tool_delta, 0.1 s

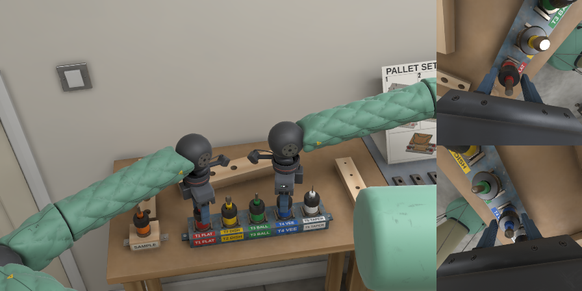R 114 946 921, 0 100 1, 15 -1 99, 51. L -108 947 893, 0 100 0, 40 1 -92, 51. Base. Camera 1041, -4 63 78, 100 7 0

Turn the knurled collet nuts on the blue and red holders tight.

R500500500500500499500 L500500500500500495500 B500500500
